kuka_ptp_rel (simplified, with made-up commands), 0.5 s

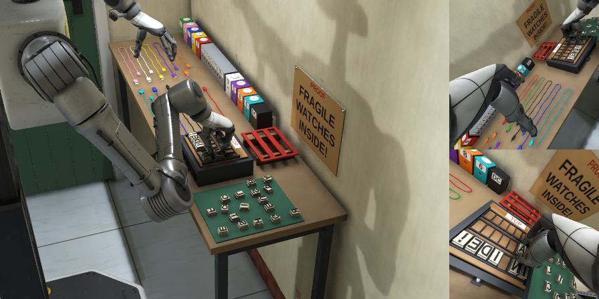R joints 28 20 -60 115 3 -97 71, 514 -22 80, -7 0 -100, 100 -1 -7, 10, tips 16 32 134, 17 69 135, 7 48 68, -11 47 60. L joints 12 105 -32 127 -102 29 -161, 424 360 238, 0 0 -100, -91 42 0, 104, tips 9 10 133, 25 -112 135, 6 -113 135, -11 -113 131. Torso joints 820. Base. Camera 38 -1388 1048, 29 78 -56, 94 -34 0

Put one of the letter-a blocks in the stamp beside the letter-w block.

R: GRIP(13.8)
R: SET_thumb({thumb_x -0.2, thumb_y -7.1, thumb_z 1.1})
R: SET_index({index_x 0.0, index_y 6.3, index_z 0.8})
